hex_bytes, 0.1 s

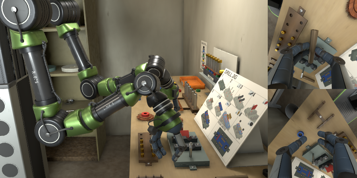R 90 429 689, 1 100 0, -78 1 62, 29, tips 0 -24 145, 12 22 147, -12 22 147. L 130 431 977, -4 100 -8, 87 8 50, 14, tips 0 15 145, 12 -15 147, -12 -15 146. Base. Camera 531, -1 29 96, 100 4 0

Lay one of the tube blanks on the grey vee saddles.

8027FD802800800800C5D8008008008008008008008008006FA8597EE80E8148FBFFF800800800800800800800800800800800800
